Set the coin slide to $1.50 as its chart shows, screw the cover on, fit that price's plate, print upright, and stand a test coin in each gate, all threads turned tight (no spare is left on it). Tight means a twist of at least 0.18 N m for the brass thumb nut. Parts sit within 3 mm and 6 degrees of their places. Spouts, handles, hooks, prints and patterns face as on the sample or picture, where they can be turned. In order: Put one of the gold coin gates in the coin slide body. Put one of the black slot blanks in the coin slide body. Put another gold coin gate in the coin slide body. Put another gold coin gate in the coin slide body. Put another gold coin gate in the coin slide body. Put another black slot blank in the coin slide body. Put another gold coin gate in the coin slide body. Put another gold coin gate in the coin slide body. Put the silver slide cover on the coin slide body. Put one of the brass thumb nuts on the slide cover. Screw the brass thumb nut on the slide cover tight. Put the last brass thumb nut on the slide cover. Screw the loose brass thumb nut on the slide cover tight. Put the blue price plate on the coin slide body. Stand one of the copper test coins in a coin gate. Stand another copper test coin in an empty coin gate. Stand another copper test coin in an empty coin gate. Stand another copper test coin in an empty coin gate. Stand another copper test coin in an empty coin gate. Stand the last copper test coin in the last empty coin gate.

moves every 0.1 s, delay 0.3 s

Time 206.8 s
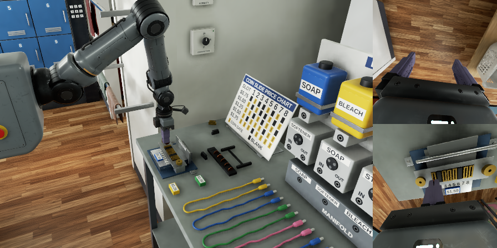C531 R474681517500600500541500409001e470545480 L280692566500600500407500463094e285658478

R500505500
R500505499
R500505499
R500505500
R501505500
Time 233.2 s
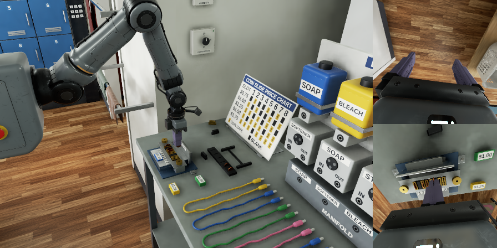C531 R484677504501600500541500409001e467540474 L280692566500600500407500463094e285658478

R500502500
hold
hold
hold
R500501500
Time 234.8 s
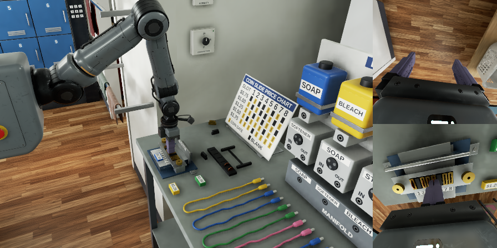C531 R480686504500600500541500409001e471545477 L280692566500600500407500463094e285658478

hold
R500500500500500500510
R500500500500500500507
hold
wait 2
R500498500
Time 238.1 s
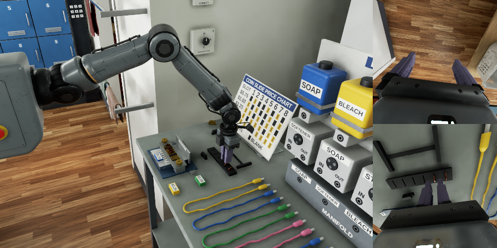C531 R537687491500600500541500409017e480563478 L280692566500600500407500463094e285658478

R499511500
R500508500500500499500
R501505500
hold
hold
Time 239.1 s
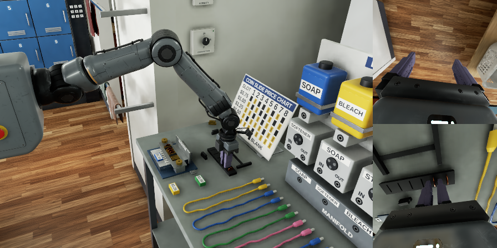C531 R537693491500600500541500409014e481567479 L280692566500600500407500463094e285658478

hold
R500500500500500500497
hold
R500500500500500500497
hold
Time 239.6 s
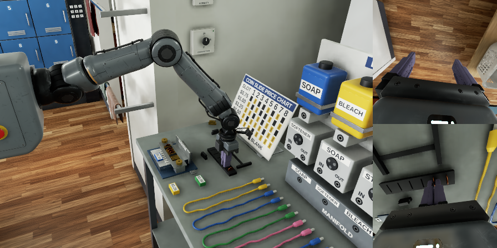C531 R537693491500600500541500409002e481567479 L280692566500600500407500463094e285658478

hold
R500497500
R499493500
R495486501
R488480502
R476479503e490472491
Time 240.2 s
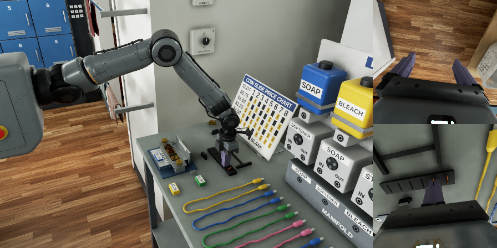C531 R537692491501600500541500409001e481566479 L280692566500600500407500463094e285658478

R465480504
R459482505
R457483506500500501500
R456484506
R456486506
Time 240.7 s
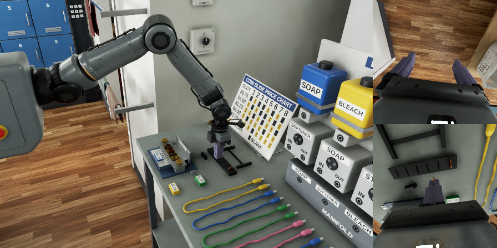C531 R522680493501600500541500409001e475550475 L280692566500600500407500463094e285657478

R455490505
R455495505
R457504506
R460511505
R470514504
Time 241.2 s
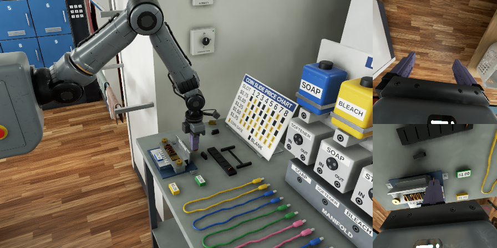C531 R500674496501600500541500409001e466538471 L280692566500600500407500463094e285657478

R481515503
R491511502
R497505500
hold
hold
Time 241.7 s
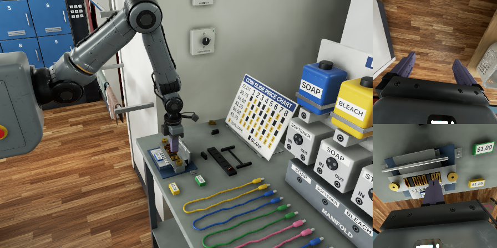C531 R483680498500600500541500409001e468540473 L280692566500600500407500463094e285657478

hold
R501501501
R500504501
R500505500
R500505500
R500506500
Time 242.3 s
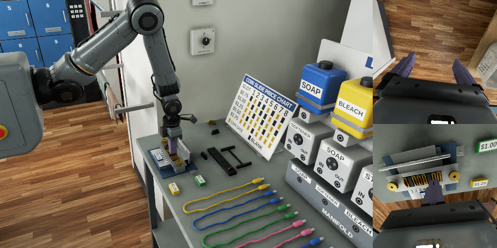C531 R483681498500600500541500409001e468541474 L280692566500600500407500463094e285657478

R500506500
R500505500
R500504500
R500504500
R500504500
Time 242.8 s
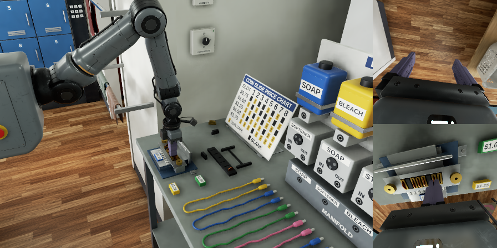C531 R483684498500600500541500409001e470544475 L280692566500600500407500463094e285657478

R500503500
hold
hold
hold
R500500500500500500510
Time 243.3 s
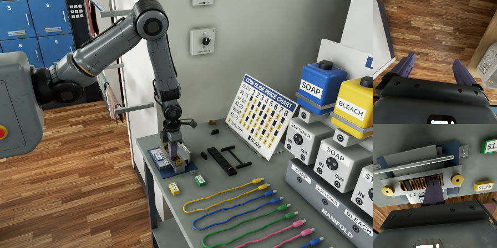C531 R483686498500600500541500409001e471545476 L280692566500600500407500463094e285657478

R500500500500500500509
hold
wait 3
R500499500
R500497500
R500496500
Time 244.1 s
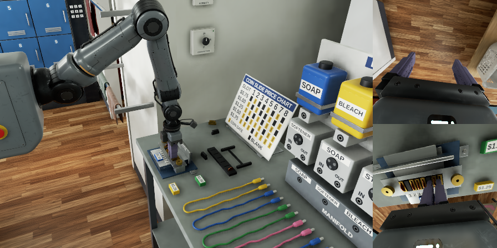C531 R483686498500600500541500409009e471545476 L280692566500600500407500463094e285657478

R500495500
R501493499
R504493499
R514491497500500500507
R527486494
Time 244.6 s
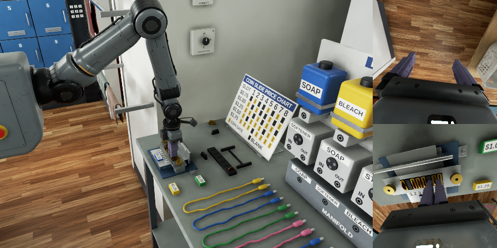C531 R483683498500600500541500409009e470543475 L280692566500600500407500463094e285657478

R538486490
R545491489
R547497489
R548502488e511515498
R548505488
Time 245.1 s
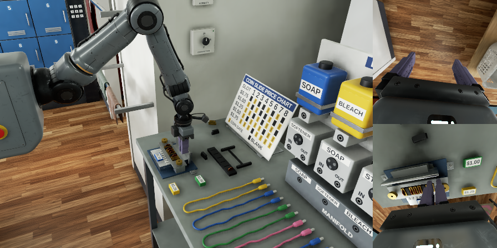C531 R499678494500600500541500409016e468541473 L280692566500600500407500463094e285657478

R548507488
R548509488
R547510489
R540511490
R530512492
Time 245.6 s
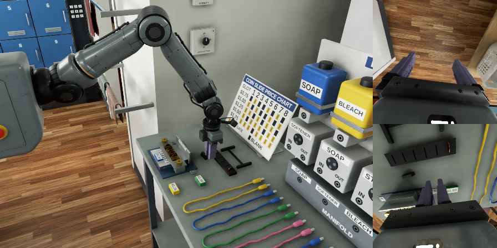C531 R526681488499600500541500409016e476552474 L280692566500600500407500463094e285657478

R518511496
R507507498
R502503500
R500501500
hold
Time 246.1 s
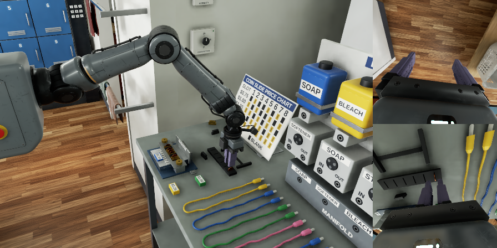C531 R540686484500600500541500409016e481564475 L280692566500600500407500463094e285657478

hold
hold
R500502500
R500505500
R500509500
R500512500
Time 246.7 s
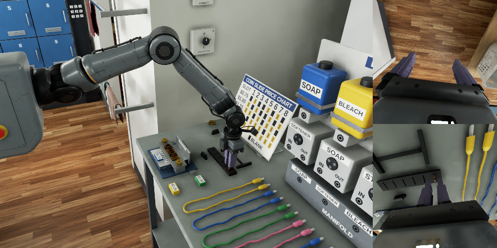C531 R540687484500600500541500409016e481564475 L280692566500600500407500463094e285657478

R500511500
R500509500
hold
hold
R500500500500500500495
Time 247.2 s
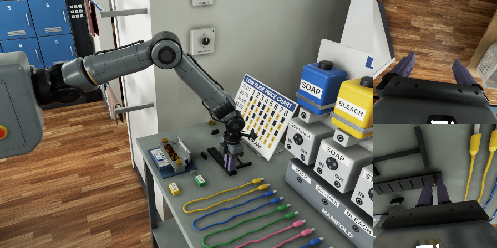C531 R540692484500600500541500409016e482568476 L280692566500600500407500463094e285657478

R500501500
R500501500500500500495
R500501500500500500496
R500500500
R500500500500500500497
hold
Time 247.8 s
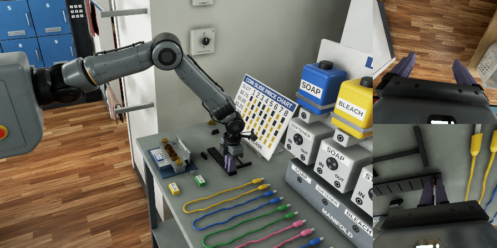C531 R540693484500600500541500409007e482569476 L280692566500600500407500463094e285657478

R500500500500500500497
hold
hold
hold
hold
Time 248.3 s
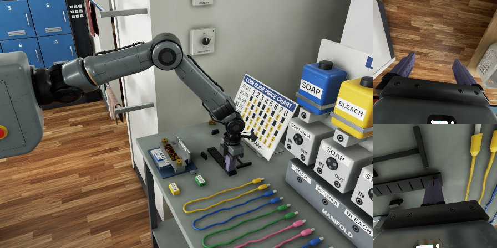C531 R540693484500600500541500409001e482569476 L280692566500600500407500463094e285657478

R500497500
R499492500
R494485501
R487480503
R475480505
R464482507
R457484508
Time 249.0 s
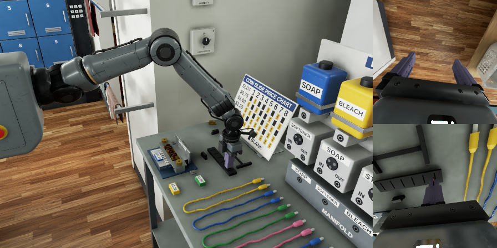C531 R537687485500600500540500409001e480562475 L280692566500600500407500463094e285657478

R455486509
R455486509
R455486509
R455488509e484479492
R455492509
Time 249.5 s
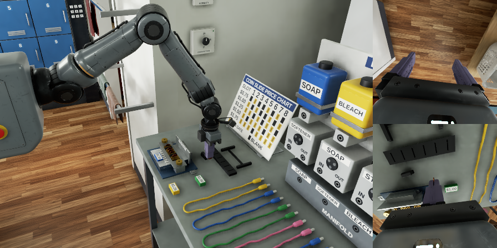C531 R514678489501600500541500409001e471545473 L280692566500600500407500463094e285657478

R456501509
R460510508
R469514506
R480515504
R490511502
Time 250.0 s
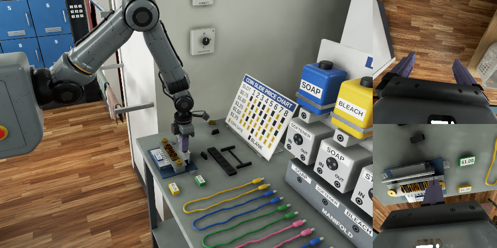C531 R490676494500600500541500409001e466538471 L280692566500600500407500463094e285658478

R497505501
R500502500
hold
hold
hold
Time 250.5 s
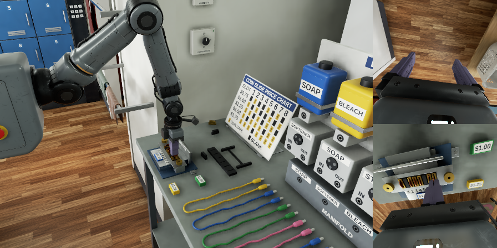C531 R484681495500600500541500409001e468540472 L280692566500600500407500463094e285658478

R500501500
R500503500
R500505500
R500505500
R500505500
R500505499
R500505499
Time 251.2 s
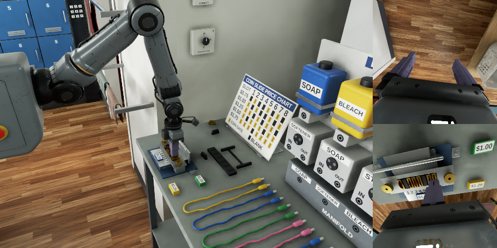C531 R484683495500600500541500409001e469542473 L280692566500600500407500463094e285658478

R500505500
R500505500
R500504500
R500503500
hold
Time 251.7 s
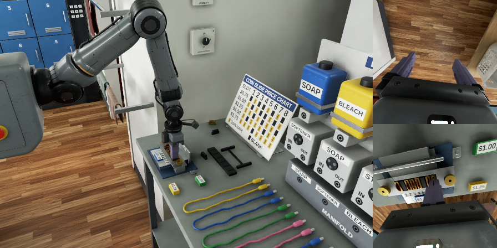C531 R484685495500600500541500409001e470544474 L280692566500600500407500463094e285658478

hold
R500500500500500500510
R500500500500500500507
hold
hold
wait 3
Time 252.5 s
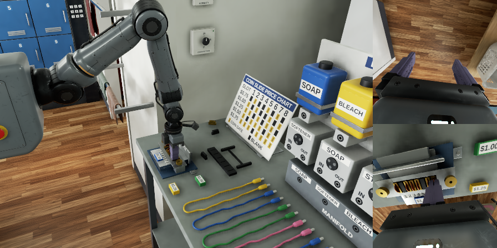C531 R484687495500600500541500409002e471545474 L280692566500600500407500463094e285658478

R500498500
R500496500
R500495499
R500494500
R500492500
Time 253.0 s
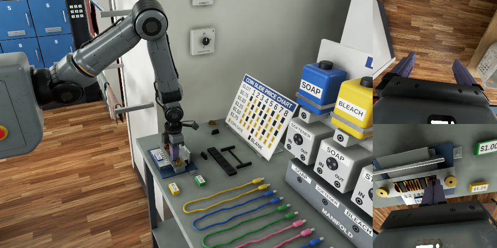C531 R484686495500600500541500409006e470544474 L280692566500600500407500463094e285658478

R500489501
R501483506
R502477513500500500540
R503478523500500500540
R503484529500500500540
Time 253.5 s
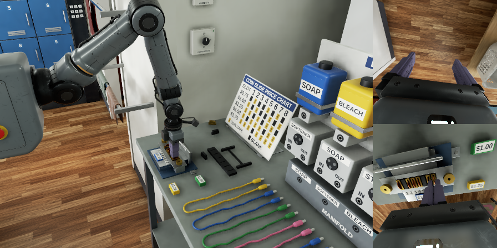C531 R484681495500600500541500409006e467539472 L280692566500600500407500463094e285658478

R502490523500500500540
R501495513500500500540
R501498505500500500540
R500499501500500500540
R500500500500500500540
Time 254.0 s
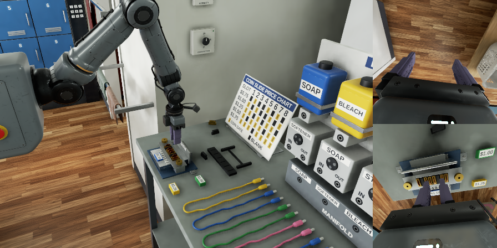C531 R486672507500600500541500409040e464536474 L280692566500600500407500463094e285658478

R500500500500500500539
hold
hold
hold
L500499500
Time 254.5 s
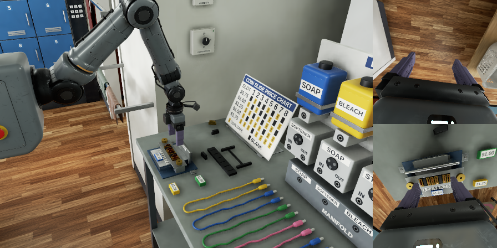C531 R486672507500600500541500409091e464536474 L280692566500600500407500463094e285658478

R500495500e501496499 L500495500e500494500
R500487500e501488499 L500487500e500486500
R501481500e501482500 L500482500e500481500
R500482500e501482500 L500482500e500481500
R500486500e501486500 L500486500e500485500
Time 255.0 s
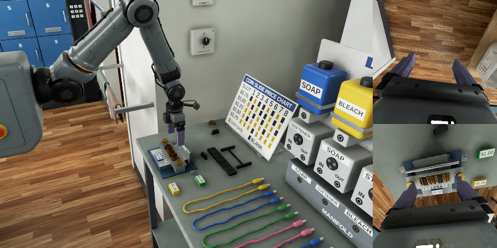C531 R486669507500600500541500409094e464533474 L280689566500600500407500463094e285655478

hold
R500499500 L500499500
hold
hold
hold
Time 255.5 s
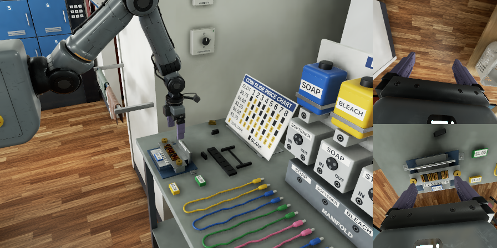C531 R486663507500600500541500409094e464528474 L280683566500600500407500463094e285649478

hold
hold
hold
hold
hold
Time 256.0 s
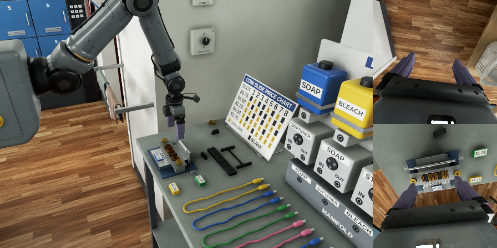C531 R486663507500600500541500409094e464527474 L280683566500600500407500463094e285649478

hold
hold
hold
hold
hold
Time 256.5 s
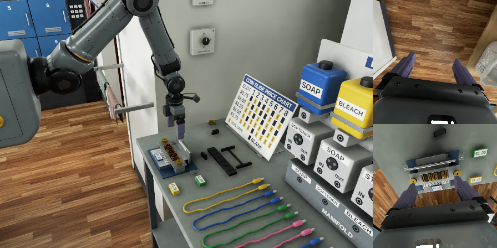C531 R486663507500600500541500409094e464527474 L280683566500600500407500463094e285649478

done
